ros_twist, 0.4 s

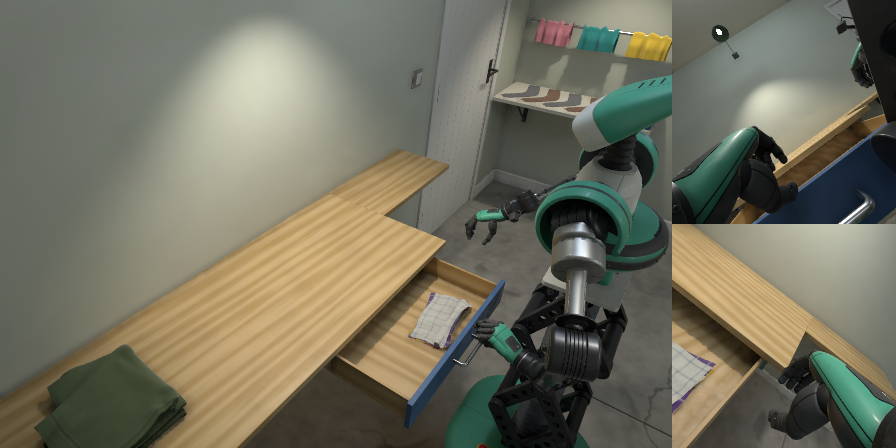R 347 -157 922, 12 12 -98, 98 12 14, 37, tips 15 21 124, 21 73 126, 4 73 125, -12 73 122, -27 75 109. L 168 225 878, 80 -20 -56, -55 14 -83, 17, tips 15 -25 124, 15 -69 125, 6 -43 74, -10 -40 66, -22 -39 59. Base. Camera -80 1282 1924, 49 -67 -56, -80 -60 1

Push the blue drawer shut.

right_twist: {linear: {x: 0.000, y: 0.000, z: 0.000}, angular: {x: 0.00, y: 0.00, z: 0.00}}
right_gripper: {position: 0.037}
right_thumb: {thumb_x: 0.000, thumb_y: 0.000, thumb_z: 0.000}
right_index: {index_x: 0.000, index_y: 0.000, index_z: 0.000}
right_middle: {middle_x: 0.000, middle_y: 0.000, middle_z: 0.000}
right_ring: {ring_x: 0.000, ring_y: 0.000, ring_z: 0.000}
right_little: {little_x: 0.000, little_y: 0.000, little_z: 0.000}
left_twist: {linear: {x: -0.032, y: -0.014, z: -0.126}, angular: {x: 0.00, y: 0.00, z: 0.00}}
left_gripper: {position: 0.017}
left_thumb: {thumb_x: 0.000, thumb_y: 0.000, thumb_z: 0.000}
left_index: {index_x: 0.000, index_y: 0.000, index_z: 0.000}
left_middle: {middle_x: 0.000, middle_y: 0.000, middle_z: 0.000}
left_ring: {ring_x: 0.000, ring_y: 0.000, ring_z: 0.000}
left_little: {little_x: 0.000, little_y: 0.000, little_z: 0.000}
cmd_vel: {linear: {x: 0.000, y: 0.000}, angular: {z: 0.000}}
